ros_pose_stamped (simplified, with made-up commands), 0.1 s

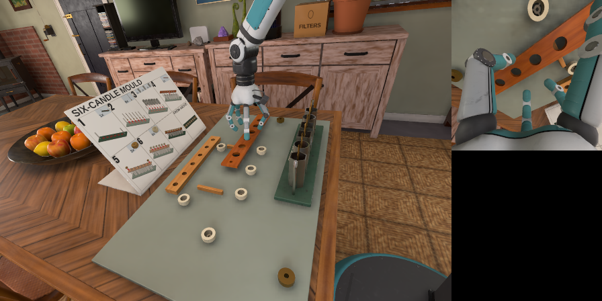R 651 -84 72, -1 5 -100, 98 19 0, 72, tips 0 -44 146, 112 -37 129, 26 36 147, -26 36 147, -113 -36 129. Base. Camera 275 525 455, 52 -64 -56, -82 -56 -12
pose: {position: {x: 0.6506, y: -0.0839, z: 0.0717}, orientation: {x: -0.638, y: -0.770, z: -0.018, w: 0.021}}
gripper: {position: 0.0720}
thumb: {thumb_x: 0.0000, thumb_y: -0.0439, thumb_z: 0.1463}
index: {index_x: 0.1124, index_y: -0.0368, index_z: 0.1289}
middle: {middle_x: 0.0258, middle_y: 0.0358, middle_z: 0.1469}
ring: {ring_x: -0.0258, ring_y: 0.0356, ring_z: 0.1466}
little: {little_x: -0.1128, little_y: -0.0363, little_z: 0.1293}
base: {forward: 0.0000, left: 0.0000, turn_left: 0.000}

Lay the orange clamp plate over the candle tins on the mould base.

pose: {position: {x: 0.6499, y: -0.0809, z: 0.0720}, orientation: {x: -0.638, y: -0.770, z: -0.023, w: 0.015}}
gripper: {position: 0.0722}
thumb: {thumb_x: 0.0000, thumb_y: -0.0432, thumb_z: 0.1462}
index: {index_x: 0.1115, index_y: -0.0365, index_z: 0.1296}
middle: {middle_x: 0.0258, middle_y: 0.0360, middle_z: 0.1468}
ring: {ring_x: -0.0256, ring_y: 0.0349, ring_z: 0.1466}
little: {little_x: -0.1128, little_y: -0.0363, little_z: 0.1294}
base: {forward: -0.0001, left: -0.0002, turn_left: 0.000}
